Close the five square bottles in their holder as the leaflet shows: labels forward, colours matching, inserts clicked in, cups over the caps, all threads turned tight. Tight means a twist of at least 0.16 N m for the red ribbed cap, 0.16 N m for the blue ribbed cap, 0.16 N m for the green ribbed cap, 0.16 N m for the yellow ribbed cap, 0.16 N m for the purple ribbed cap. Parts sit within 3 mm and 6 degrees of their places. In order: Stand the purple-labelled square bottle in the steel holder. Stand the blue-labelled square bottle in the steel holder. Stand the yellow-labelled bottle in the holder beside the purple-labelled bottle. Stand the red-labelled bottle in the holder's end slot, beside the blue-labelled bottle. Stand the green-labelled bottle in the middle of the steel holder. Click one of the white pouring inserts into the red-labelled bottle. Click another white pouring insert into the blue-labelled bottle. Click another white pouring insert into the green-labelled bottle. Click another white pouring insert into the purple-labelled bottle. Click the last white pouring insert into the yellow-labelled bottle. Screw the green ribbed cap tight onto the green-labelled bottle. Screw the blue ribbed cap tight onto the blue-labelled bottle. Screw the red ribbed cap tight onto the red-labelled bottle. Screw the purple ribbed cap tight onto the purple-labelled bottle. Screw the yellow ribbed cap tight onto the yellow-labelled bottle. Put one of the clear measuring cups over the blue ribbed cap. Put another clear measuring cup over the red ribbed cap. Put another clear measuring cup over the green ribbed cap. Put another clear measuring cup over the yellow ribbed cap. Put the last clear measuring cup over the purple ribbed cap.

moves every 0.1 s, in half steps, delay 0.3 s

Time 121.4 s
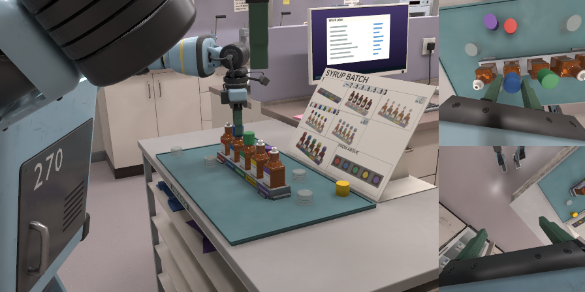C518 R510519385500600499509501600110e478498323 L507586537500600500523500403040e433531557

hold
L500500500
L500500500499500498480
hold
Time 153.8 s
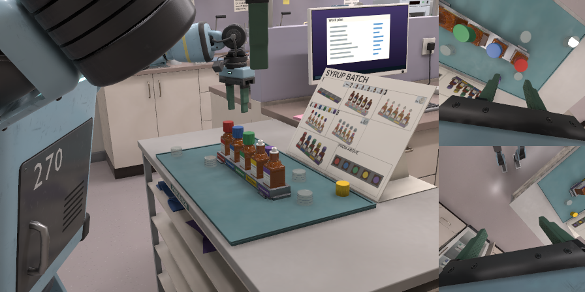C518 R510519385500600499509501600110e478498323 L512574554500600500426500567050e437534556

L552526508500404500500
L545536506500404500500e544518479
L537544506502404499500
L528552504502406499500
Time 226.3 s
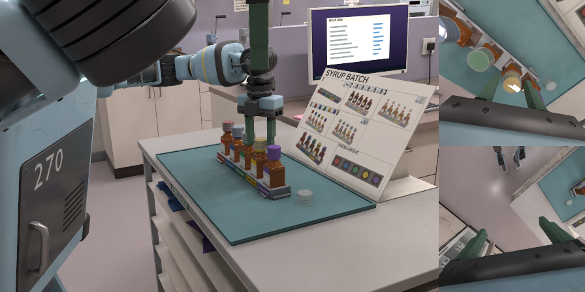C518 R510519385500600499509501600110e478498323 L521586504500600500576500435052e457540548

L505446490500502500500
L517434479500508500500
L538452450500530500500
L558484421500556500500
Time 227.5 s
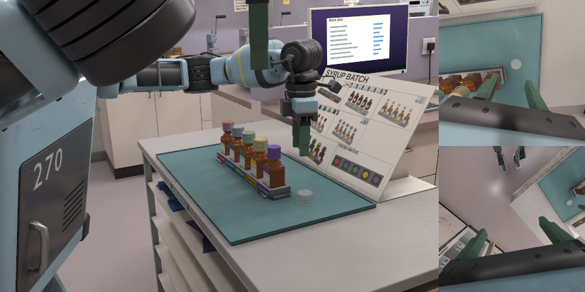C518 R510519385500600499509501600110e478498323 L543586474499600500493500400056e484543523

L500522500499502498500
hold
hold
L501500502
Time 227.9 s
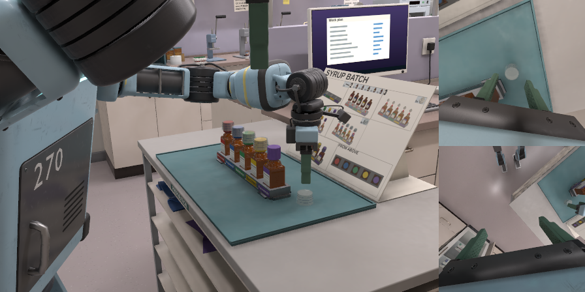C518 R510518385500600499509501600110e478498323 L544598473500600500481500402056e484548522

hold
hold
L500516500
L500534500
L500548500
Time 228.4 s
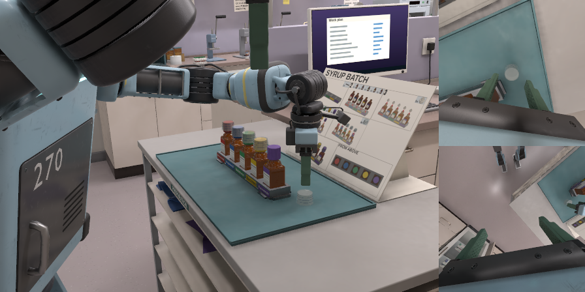C518 R510519385500600499509501600110e478498323 L544598473500600500481500402056e484548522

L500552500
L500542500
L500526500
L500510500
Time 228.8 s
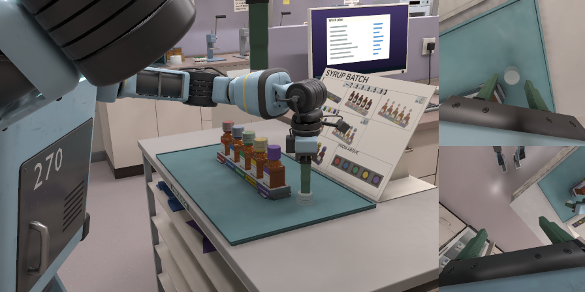C518 R510519385500600499509501600110e478498323 L544606473500600500481500402056e483552522

hold
hold
L500500500500500500474
hold
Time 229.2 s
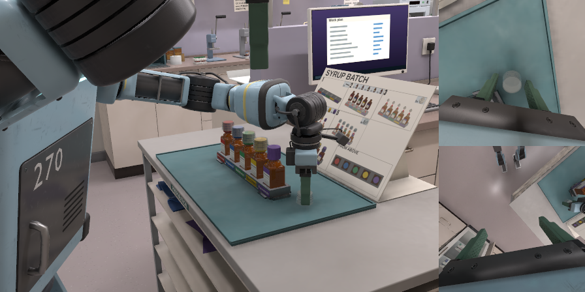C518 R510519385500600499509501600110e478498323 L544611473500600500481500402056e483553521

hold
hold
hold
hold
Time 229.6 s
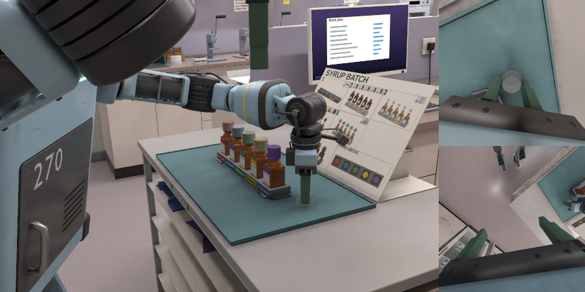C518 R510519385500600499509501600110e478498323 L544611473500600500481500402038e483553521

hold
L500500500500500500504
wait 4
L500486500
L500466500
L500436500
L497412503
L491396507
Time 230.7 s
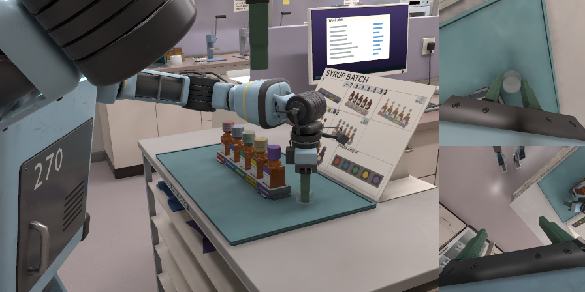C518 R510519385500600499509501600110e478498323 L544607473500600500481500402037e483552522

L487392512
L474398524
L457412539
L440448553
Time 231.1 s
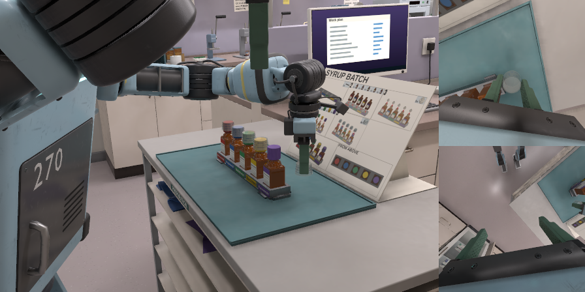C518 R510519385500600499509501600110e478498323 L542587475501600500481500402037e484544524

L435482558
L451510545
L474518524
L491516507
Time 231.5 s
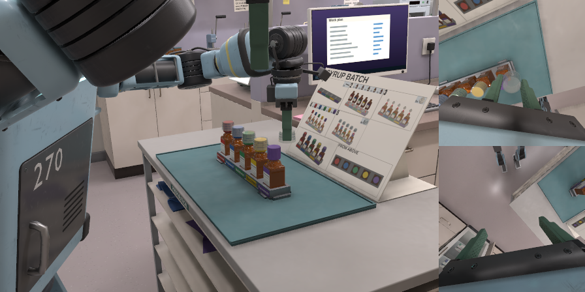C518 R510519385500600500509500600110e478498323 L531574485501600500481500402037e475539535

hold
L500500500
hold
hold
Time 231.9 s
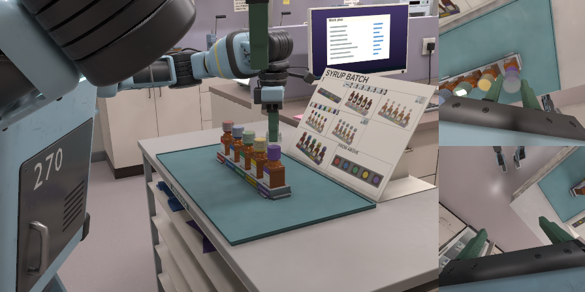C518 R510519385500600499509500600110e478498323 L527577488500600500481500402037e471540538

hold
L502512499
L502524499e497500503
L500532500
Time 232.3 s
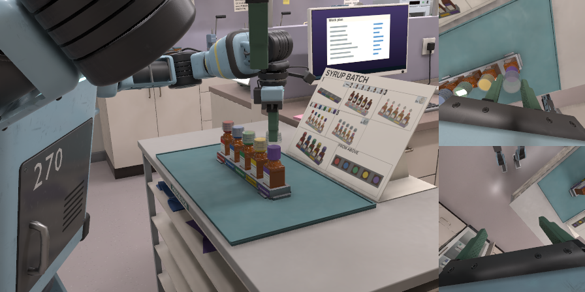C518 R510519385500600499509501600110e478498323 L527577488500600500481500402037e471540538

L500532500
L500530500
L500524500
L500514500
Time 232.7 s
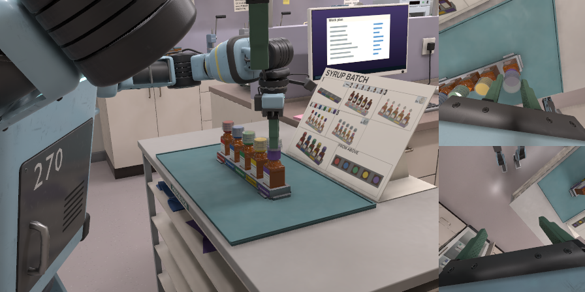C518 R510519385500600499509501600110e478498323 L527583488500600500481500402037e470541539

hold
hold
hold
L500502500500500500513
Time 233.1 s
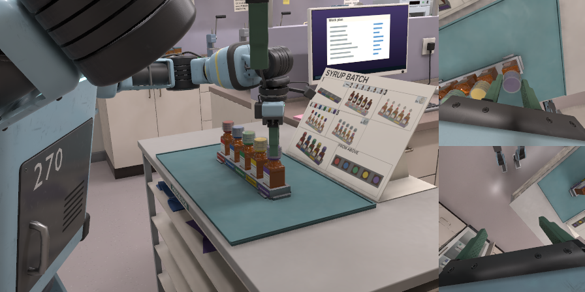C518 R510519385500600499509501600110e478498323 L527586488500600500481500402039e470542539

hold
hold
hold
L500492500
L500478500
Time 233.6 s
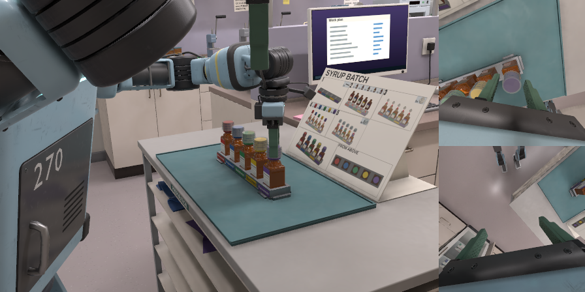C518 R510519385500600499509501600110e478498323 L528586488500600500481500402052e470542539

L498452501
L495422497
L476408490500500500528
L448414478e494454508
L425436470e485458515
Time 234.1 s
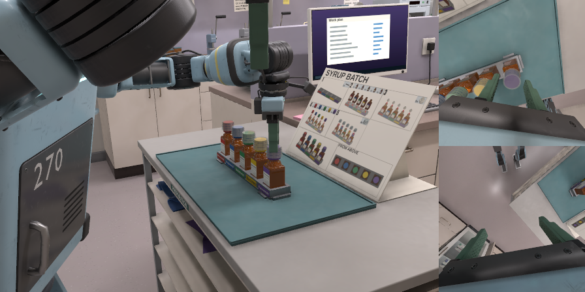C518 R510519385500600499509501600110e478498323 L527579488500600500481500402052e471539538

L411460465
L418484467499500502500
L441492477
L467500487
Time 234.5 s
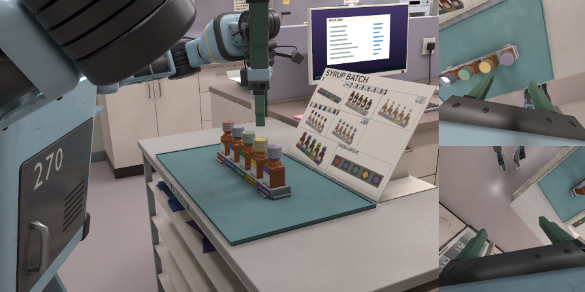C518 R510519385500600499509500600110e478498323 L515562483501600500481501402080e469531541

hold
L498502499
L500500500
hold
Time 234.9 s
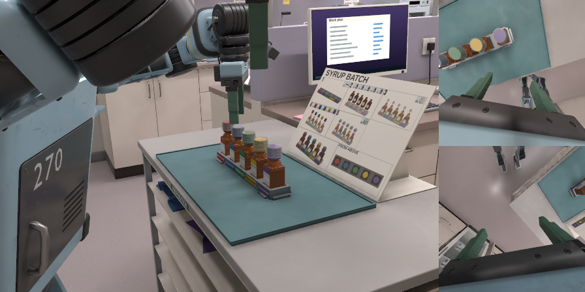C518 R510519385500600499509500600110e478498323 L504561479501600500481500402080e467531542

hold
hold
hold
hold
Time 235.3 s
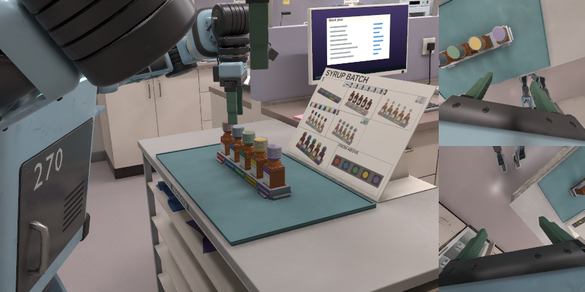C518 R510519385500600499509501600110e478498323 L504561479500600500481500402080e467531542

hold
hold
hold
hold
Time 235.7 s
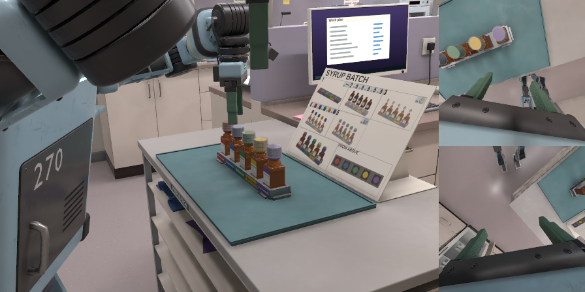C518 R510519385500600499509501600110e478498323 L504561479500600500481500402080e467531542

done
